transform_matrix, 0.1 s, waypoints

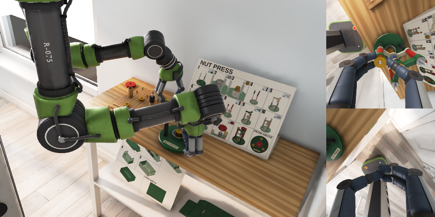R 422 -256 177, 0 0 -100, -28 -96 0, 0, tips 0 -4 128, 12 4 130, -12 5 130. L 516 8 196, 0 0 -100, 99 -17 0, 20, tips 0 20 145, 12 -17 146, -12 -17 146. Base. Camera -32 -770 770, 47 69 -55, 85 -52 7
right matrix: 0.959 -0.284 0.004 0.422 -0.284 -0.959 0.004 -0.256 0.003 -0.005 -1.000 0.177; gripper: 0.000; thumb: 0.000 -0.004 0.128; index: 0.012 0.004 0.130; middle: -0.012 0.005 0.130
left matrix: 0.166 0.986 0.000 0.516 0.986 -0.166 0.002 0.008 0.002 0.000 -1.000 0.196; gripper: 0.020; thumb: 0.000 0.020 0.145; index: 0.012 -0.017 0.146; middle: -0.012 -0.017 0.146
base: 0.000 0.000 0.000

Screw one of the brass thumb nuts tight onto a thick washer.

right matrix: 0.960 -0.279 -0.003 0.422 -0.279 -0.960 0.001 -0.255 -0.003 0.000 -1.000 0.177; index: 0.012 0.003 0.130
left matrix: -0.617 0.787 -0.005 0.514 0.787 0.617 -0.001 0.009 0.002 -0.005 -1.000 0.196; gripper: 0.024; thumb: 0.000 0.021 0.145; index: 0.012 -0.020 0.146; middle: -0.012 -0.019 0.146
